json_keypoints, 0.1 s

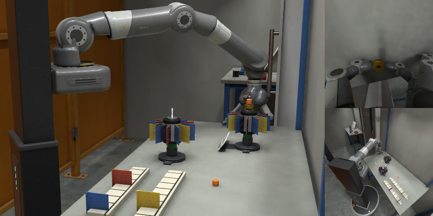R 794 -79 867, 0 0 -100, -44 90 0, 30, tips 0 -28 158, 30 119 162, 0 25 160, -30 120 161. Base. Camera -358 -1433 1296, 46 87 -20, 88 -47 0
{"arm": {"points": [793.7, -78.8, 986.8, 804.9, -101.3, 866.9, 782.8, -56.7, 866.8], "thumb": [0.0, -28.5, 158.1], "index": [30.3, 118.9, 162.1], "middle": [0.0, 24.6, 160.1], "ring": [-30.3, 119.6, 161.5]}, "base": [0.0, 0.0, 0.000]}

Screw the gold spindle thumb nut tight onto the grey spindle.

{"arm": {"points": [793.7, -79.0, 986.3, 803.8, -99.1, 866.4, 784.1, -59.3, 866.3], "thumb": [0.0, -25.5, 156.1], "index": [30.3, 122.9, 158.1], "middle": [0.0, 19.5, 157.1], "ring": [-30.3, 122.6, 158.5]}, "base": [-0.2, 0.0, 0.000]}
